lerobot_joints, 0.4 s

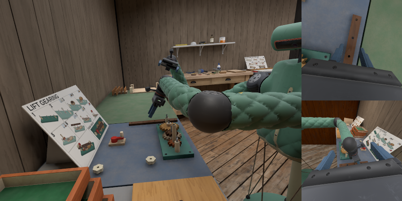R joints 46 45 0 116 -64 77 -43, 656 -302 315, 22 96 -17, 91 -14 39, 110. L joints 96 15 -89 100 -114 91 89, 788 -148 58, 50 3 -87, 6 -100 0, 48. Torso joints 481. Base. Camera 760 763 380, 2 -97 -25, -100 0 -7
{"right_j1.pos": 46.1, "right_j2.pos": 45.1, "right_j3.pos": 0.3, "right_j4.pos": 115.8, "right_j5.pos": -63.9, "right_j6.pos": 76.6, "right_j7.pos": -43.5, "right_grip.pos": 100, "left_j1.pos": 96.5, "left_j2.pos": 14.7, "left_j3.pos": -89.2, "left_j4.pos": 100.2, "left_j5.pos": -113.9, "left_j6.pos": 90.6, "left_j7.pos": 88.7, "left_grip.pos": 44, "t1.pos": 480.9, "forward.pos": 0.0, "left.pos": 0.0, "turn_left.pos": 0.0}

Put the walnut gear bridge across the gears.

{"right_j1.pos": 46.0, "right_j2.pos": 45.2, "right_j3.pos": 0.4, "right_j4.pos": 115.8, "right_j5.pos": -63.9, "right_j6.pos": 76.6, "right_j7.pos": -43.5, "right_grip.pos": 100, "left_j1.pos": 96.3, "left_j2.pos": 14.6, "left_j3.pos": -89.4, "left_j4.pos": 100.2, "left_j5.pos": -114.3, "left_j6.pos": 90.3, "left_j7.pos": 88.8, "left_grip.pos": 44, "t1.pos": 480.9, "forward.pos": 0.0, "left.pos": 0.0, "turn_left.pos": 0.0}
